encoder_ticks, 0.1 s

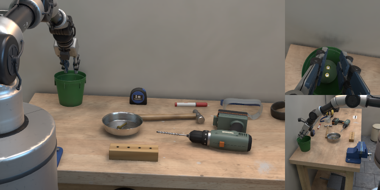R joints -41 76 45 1 23 -1, 635 531 1035, 44 39 -81, 66 -75 0, 29. Torso joints 239. Camera -435 -976 1666, 65 66 -38, 72 -69 4
1580,2907,2558,2058,2314,2037,29,239

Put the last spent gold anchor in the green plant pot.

1579,2815,2650,2049,2318,2044,69,239
